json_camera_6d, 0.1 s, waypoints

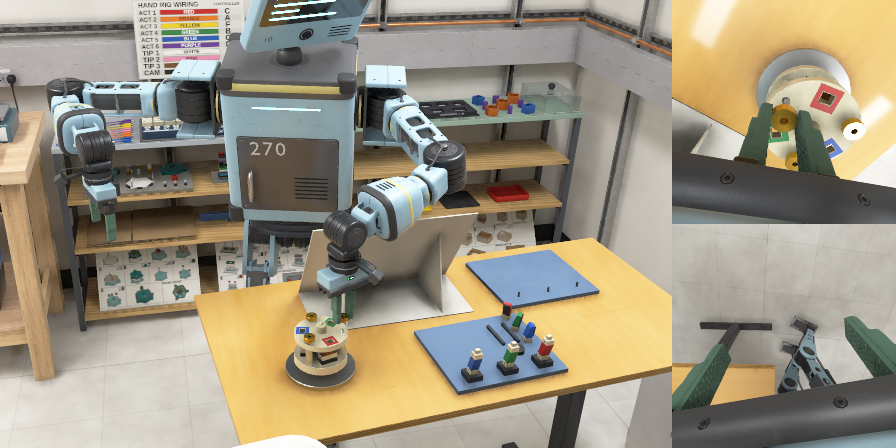R -568 5 1851, -4 89 45, -55 -39 74, 110. L 15 199 1662, -2 89 46, -80 26 -54, 23. Base. Camera 1074, 2 -89 -45
{"right": {"position": [-0.568, 0.005, 1.851], "rotation": [-0.836, 0.220, -0.503, -0.548, -0.394, 0.738], "gripper": 0.110}, "left": {"position": [0.015, 0.199, 1.662], "rotation": [0.603, 0.375, -0.704, -0.798, 0.263, -0.543], "gripper": 0.023}, "base": [0.000, 0.000, 0.000]}

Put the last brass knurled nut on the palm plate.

{"right": {"position": [-0.567, 0.005, 1.852], "rotation": [-0.831, 0.222, -0.511, -0.556, -0.393, 0.733], "gripper": 0.110}, "left": {"position": [0.015, 0.203, 1.662], "rotation": [0.595, 0.374, -0.711, -0.803, 0.253, -0.539], "gripper": 0.015}, "base": [0.000, 0.000, 0.000]}
